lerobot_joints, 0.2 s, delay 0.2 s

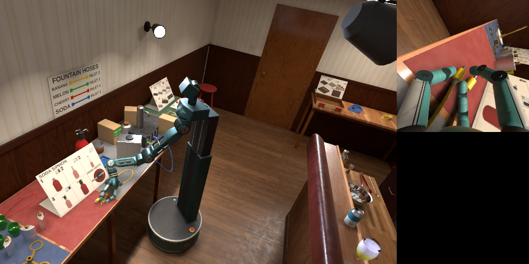R joints 8 38 51 48 -97 -8, 664 105 883, 62 61 -49, 78 -44 44, 30, tips 0 -24 152, 21 12 152, -19 11 152. Torso joints 675. Base. Camera 858 1296 2223, -50 -69 -53, -86 49 16
{"j1.pos": 7.5, "j2.pos": 38.4, "j3.pos": 51.4, "j4.pos": 47.9, "j5.pos": -96.9, "j6.pos": -8.1, "grip.pos": 20, "thumb_x.pos": 0.0, "thumb_y.pos": -23.9, "thumb_z.pos": 152.3, "index_x.pos": 20.7, "index_y.pos": 12.0, "index_z.pos": 152.3, "middle_x.pos": -18.9, "middle_y.pos": 10.9, "middle_z.pos": 151.7, "t1.pos": 674.6, "forward.pos": 0.0, "left.pos": 0.0, "turn_left.pos": 0.0}

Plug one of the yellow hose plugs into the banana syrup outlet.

{"j1.pos": 7.3, "j2.pos": 39.1, "j3.pos": 48.5, "j4.pos": 47.9, "j5.pos": -95.9, "j6.pos": -9.1, "grip.pos": 15, "thumb_x.pos": 0.0, "thumb_y.pos": -19.8, "thumb_z.pos": 152.2, "index_x.pos": 16.7, "index_y.pos": 10.0, "index_z.pos": 152.3, "middle_x.pos": -16.6, "middle_y.pos": 9.7, "middle_z.pos": 152.5, "t1.pos": 674.0, "forward.pos": 0.0, "left.pos": 0.0, "turn_left.pos": 0.0}
